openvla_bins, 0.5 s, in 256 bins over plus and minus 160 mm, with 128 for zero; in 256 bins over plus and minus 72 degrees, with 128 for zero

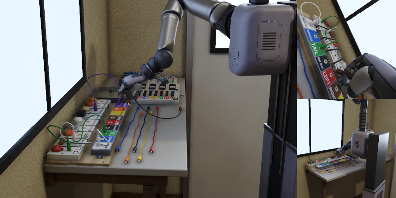R -80 4 1517, -27 89 36, -93 -15 -33, 2, tips 14 28 90, 16 47 91, 6 38 53, -9 36 47. Base. Camera 543, 0 -96 -28

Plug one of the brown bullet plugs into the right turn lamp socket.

71 86 216 176 100 139 0 128 126 129 128 130 129 128 128 128 128 129 127 128 128 128
